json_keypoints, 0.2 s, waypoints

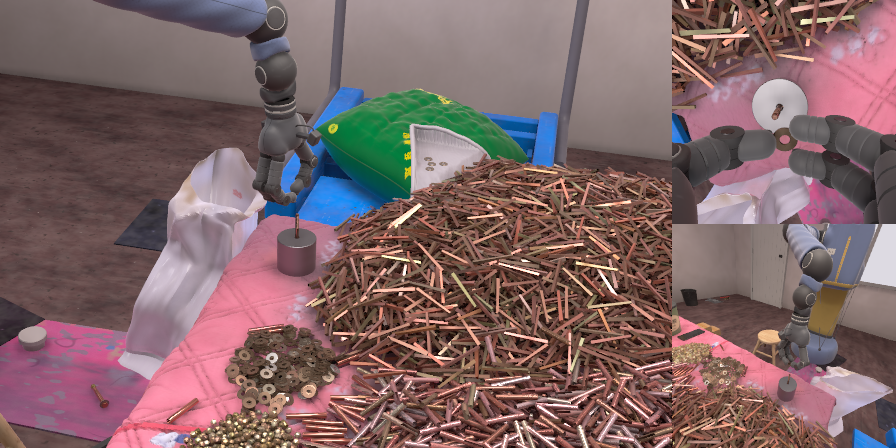R 997 92 167, 11 4 -99, -40 -91 -8, 9, tips 0 -18 158, 15 13 160, -15 15 160. Camera 1453 -1500 1023, -19 85 -48, 97 24 4
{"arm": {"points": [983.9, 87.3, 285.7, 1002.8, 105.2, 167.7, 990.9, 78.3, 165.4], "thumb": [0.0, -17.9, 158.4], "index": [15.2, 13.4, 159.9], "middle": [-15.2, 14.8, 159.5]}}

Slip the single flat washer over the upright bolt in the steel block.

{"arm": {"points": [984.4, 91.9, 273.8, 1002.3, 105.7, 155.5, 994.3, 87.5, 153.9], "thumb": [0.0, -14.9, 156.5], "index": [15.2, 10.5, 158.7], "middle": [-15.2, 13.0, 158.9]}}
